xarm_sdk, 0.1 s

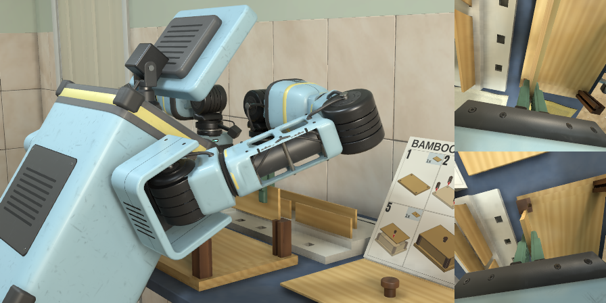R 384 -110 145, 0 -1 -100, -100 -1 0, 6. L 381 112 143, 0 -1 -100, -100 -1 0, 6. Base. Camera -514 -1274 503, 56 81 -17, 82 -57 -2
right.set_servo_cartesian([383.9, -109.6, 144.6, -180.0, -0.7, -89.5])
right.set_gripper_position(43)
left.set_servo_cartesian([381.3, 111.9, 143.0, -179.8, -0.5, -89.6])
left.set_gripper_position(43)
base.move(0.0, 0.0, 0.0)

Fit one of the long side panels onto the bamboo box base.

right.set_servo_cartesian([384.0, -109.6, 135.0, -180.1, -0.6, -89.6])
right.set_gripper_position(3)
left.set_servo_cartesian([381.3, 112.4, 133.5, -179.7, -0.1, -89.7])
left.set_gripper_position(0)
base.move(-0.1, 0.0, 0.0)
